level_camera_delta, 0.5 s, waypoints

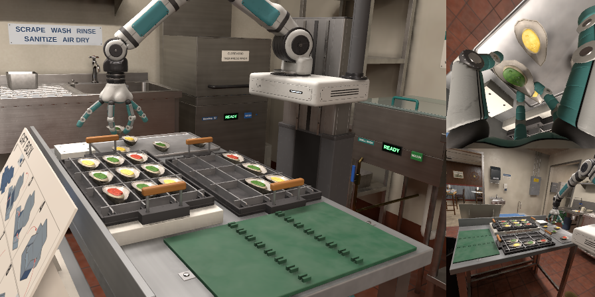R -339 311 1358, -1 100 0, 52 0 -86, 64, tips 0 -59 147, 111 -36 129, 19 27 148, -17 23 148, -111 -36 130. Base. Camera 377, 1 26 96, 100 -3 0

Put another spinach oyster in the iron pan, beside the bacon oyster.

R634463426503506502485t500509500i500500500m492494497r508494497l499500499 B500500500
